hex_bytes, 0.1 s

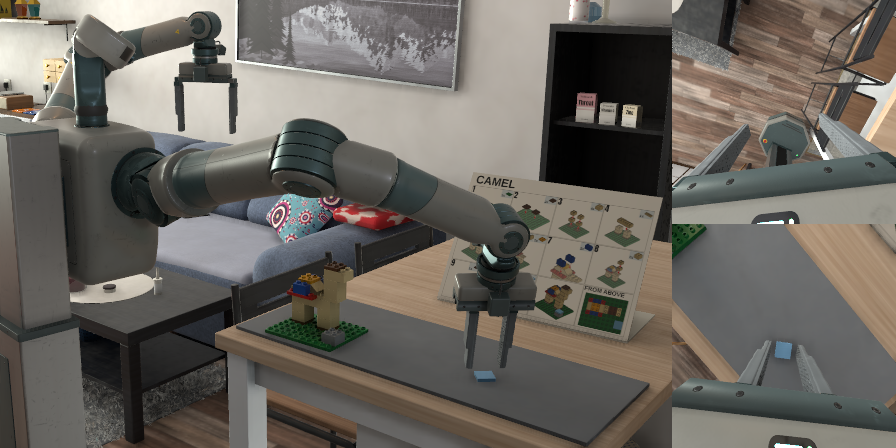R 266 613 1402, -1 97 26, 100 0 5, 46. L -332 343 2247, 0 100 0, 98 0 -20, 128. Base. Camera 1546, 0 26 97, 100 -1 0

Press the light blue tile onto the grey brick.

7F4803832800800800A31800800800800800800000800800800
